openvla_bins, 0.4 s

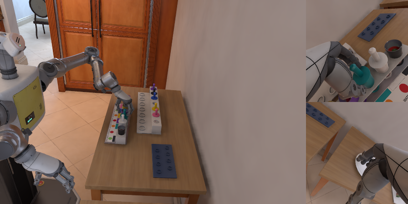R -355 289 779, -10 85 52, 99 11 0, 104, tips 9 -10 133, 25 112 135, 7 113 135, -11 113 131. L -185 69 1381, -9 89 45, -96 -20 21, 46, tips 13 -17 134, 25 -79 135, 7 -79 135, -11 -43 70. Base. Camera 908, 10 -85 -52

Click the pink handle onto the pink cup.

128 128 128 128 128 128 255 128 128 128 128 128 128 128 128 128 128 128 128 128 128 128 128 128 128 99 129 125 128 128 128 128 128 129 128 128 128 128 128 128 128
